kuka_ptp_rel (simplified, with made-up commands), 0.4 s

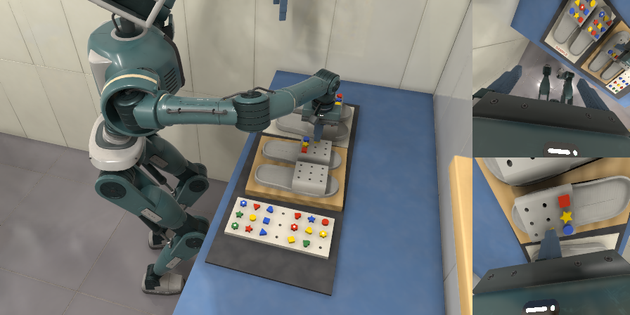R joints 100 22 -111 68 -75 78 -29, 571 -146 100, 0 0 -100, -95 32 0, 0. L joints 141 23 -125 72 -44 97 -143, 483 168 384, 0 0 -100, 0 -100 0, 110. Torso joints 344. Base. Camera 243 -1096 971, 5 71 -70, 100 -9 -1

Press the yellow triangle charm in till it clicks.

R: PTP_REL {A1 -0.77, A2 -0.08, A3 -0.17, A4 -0.27, A5 -0.32, A6 -0.62, A7 -0.12}
R: GRIP(0.1)
L: PTP_REL {A1 -0.19, A2 -0.23, A3 0.01, A4 -0.49, A5 0.02, A6 0.17, A7 -0.19}
